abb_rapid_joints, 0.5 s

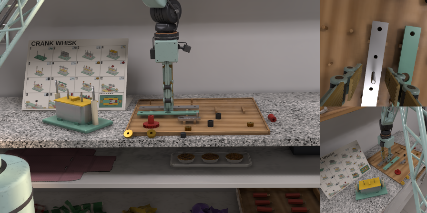R joints 78 38 100 0 42 52, 197 -766 43, 0 0 -100, -77 64 0, 54. Torso joints 49. Base. Camera -1131 209 492, 79 -55 -27, -58 -81 -3
MoveAbsJ [77.7,38.0,100.2,-0.1,41.6,51.9], vmax, fine, tool0;
g_MoveTo 54.2;
Set_torso [48.8];
Set_base [0.0,0.0,0.0];

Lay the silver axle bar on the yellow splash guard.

g_MoveTo 0.0;
Set_base [0.1,0.0,0.0];
